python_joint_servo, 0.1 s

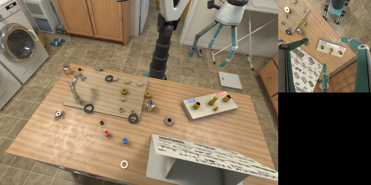R joints 104 37 -84 114 106 -98 4, 506 -84 327, 0 1 -100, 26 97 1, 133, tips 0 -73 200, 63 36 200, -64 36 200. Torso joints 427. Base. Camera 864 -537 698, -54 23 -81, 32 95 5
arm.servo_j([1.818, 0.644, -1.458, 1.995, 1.846, -1.716, 0.070])
arm.gripper.move(0.133)
arm.move_thumb(0.000, -0.073, 0.200)
arm.move_index(0.063, 0.036, 0.200)
arm.move_middle(-0.064, 0.036, 0.200)
torso.move(0.427)
base.move(0.000, 0.000, 0.000)

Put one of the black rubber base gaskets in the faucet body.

arm.servo_j([1.785, 0.817, -1.482, 2.087, 1.813, -1.711, 0.137])
arm.gripper.move(0.114)
arm.move_thumb(0.000, -0.061, 0.200)
arm.move_index(0.053, 0.031, 0.200)
arm.move_middle(-0.054, 0.031, 0.200)
